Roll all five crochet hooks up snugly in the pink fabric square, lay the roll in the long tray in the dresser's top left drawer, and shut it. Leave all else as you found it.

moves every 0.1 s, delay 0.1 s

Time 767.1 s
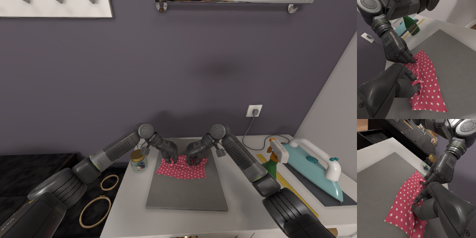C530 R515625351500600500400500506000t516542622i516556624m507545563r490543556l478542551e576603290 L486625353502600500400502493000t515453623i515438625m507455562r490457556l478458551e410591298

R500502498
hold
hold
hold
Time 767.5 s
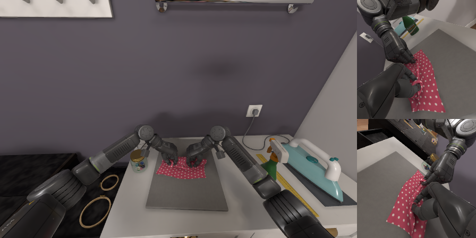C530 R515627350500600500400500506000t516542622i516556624m507545563r490543556l478542551e576604290 L486627352502600500400502493000t515453623i515438625m507455562r490457556l478458551e410592297

R501499499t500506498i501492497m500500501r499500501 L499500499t501493497i502510497m500500501r500500501l500500501
Rt500495501i500501500m500500502r500499504l500499501 Lt500506500i500502499m499500504r500502503l501501503
R502498500t499484502i499512501m500500506r500498508l500499504 L498499500t500520501i500494500m499501509r500501505l501502507
R503497499t500481502i499515501m500499506r500499506l501498505 L497498500t499524501i499490501m500501506r500501505l500502505
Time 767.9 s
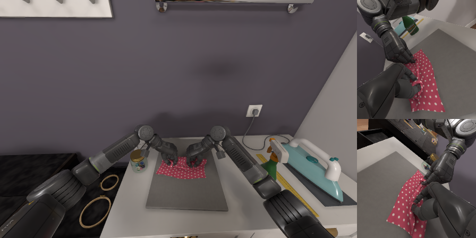C530 R515627350500600500400500506000t516540623i516557624m507545564r490542559l478541552e576604289 L486627352502600500400502493000t516456623i516438624m506455565r490458558l478459553e410592297

R503496499t500485501i499513501r500500502 L497496499t499520501i499489501
R502495498m499500502r500500502l500500502 L498494498i499492501m500500502r500500502l500500502
R502489496m499500502l500500502 L498488496t501503500r500500502
R502484494m500499504r500500502 L498483494i500501500m500501503r500500502l501500502
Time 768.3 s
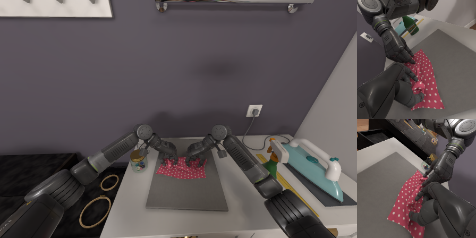C530 R516625349500600500400500506021t515522624i515572625m506544570r490541564l478540556e577604289 L485625352502600500400502493022t514479624i515426625m506456571r490459563l478461558e409591297

R502483490m500499504r500500502l500500502 L497482488501502500500m500500502r500500502
R503485485i500499500m500500502r500499501 L494485483500504500500m500500502
R505491480m500500501r500499501 L489493481500508501500r500501501
R507498478 L485501482500512501500r500501501
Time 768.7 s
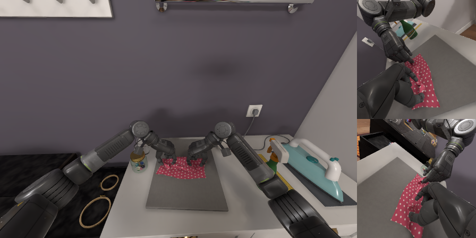C530 R517619345500600501400500506021t515521624i515572626m506543574r490540566l478540559e580603289 L482619347502600500400502497021t515478624i515427625m506457573r490459565l479461559e405589296

R507503478l501499501 L486504485500513501500t499500500
R506503482499499499500 L490503489500510501500
R504502489 L495502494500505501500
hold
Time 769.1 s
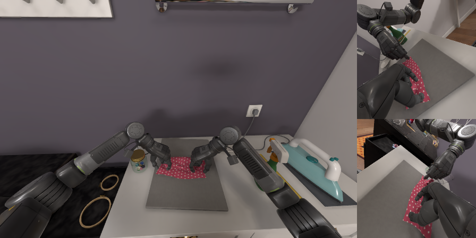C530 R520620337501600500400501505021t515521624i515572626m506543574r490540566l479539560e585606284 L477621341500600501401500513021t515478624i515427625m506457574r490460566l479461559e402590294

L500499499
hold
R500500500 L500500499
R501508502500499501500 L500508501499501500500
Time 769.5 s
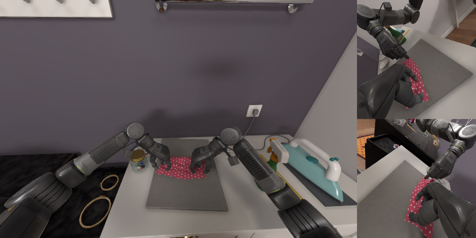C530 R520621336501600500400501505021t515521624i515572626m506543574r490540566l479539560e585607284 L477621341500600501401500514021t515478624i515427625m506457574r490460566l479461559e402590294

R501517503501498502500 L500516503499503499500
R501517502 L501516503
R501513501500499501500 L501512501
R500508500500499500500 L501508500500500500500
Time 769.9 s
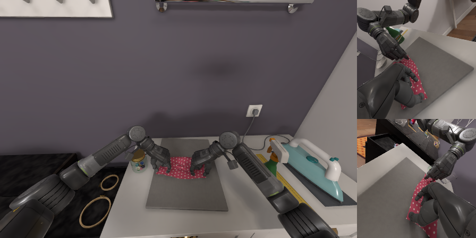C530 R520627338499600500400499503021t515521624i515572626m506543574r490540566l479539560e585609282 L477627343501600500401501517021t515478624i515427625m506457574r490460566l479461559e403592294

R500507499 L500507499
R500504499 L500504499
hold
Li500501500
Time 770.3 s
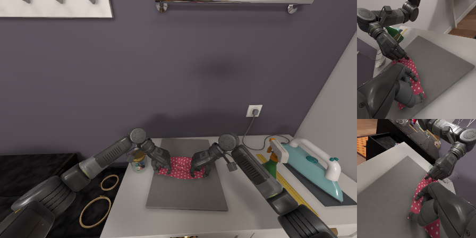C530 R520629338499600500400499502021t515521624i515572626m506543574r490540566l479539560e585610282 L477629343501600500401501517021t514478624i515427625m506457574r490460566l479461559e404594293

Lt501500500
Rt500502500i500497500 Lt500498500i500503500
R499502499500500499500t500504500i500495500 L501501499500500501500t500496500i500505500
R498502499500500498500i500494500 L503502498
R498502499t500505500i500494500 L504502498500500501500t500496500i500506500
R499502500t500504500i500494500 L503502498t500496500i500506500
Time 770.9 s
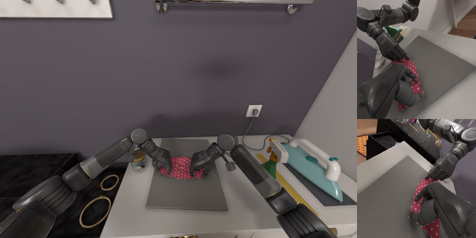C530 R520629338500600500400500502016t515524624i515568626m506543574r490540566l479539560e584610283 L478629343501600500401501516017t515476624i515431625m506457574r490460566l479461559e404594294

R500503500t500504500i501493500 L503502499i500505500
R500503499t500504500i501493500 L503502499t501496500i501506500
R500503499t500504500i501492499 L503502498t501496500i501506500
R500503499t500504500i500497499 L503502498t500496500i501506500
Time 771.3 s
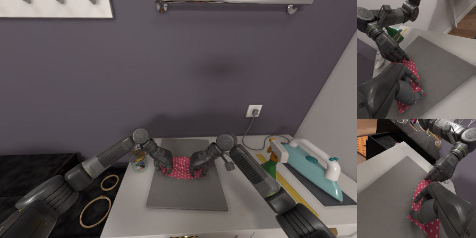C530 R519629339500600500400500502009t515529624i515564627m506543574r490540566l479539560e584610283 L480629343501600500401501517010t515472624i515437626m506457574r490460566l479461559e405594295

Rt500504500 L503503498t500496500i501506500
R501503499t500504500 L503503498t500496500i501506500
R500503499t500505500 L503503498t500496500i501506500
R499503499t500506500 L503503498t500496500i501506499
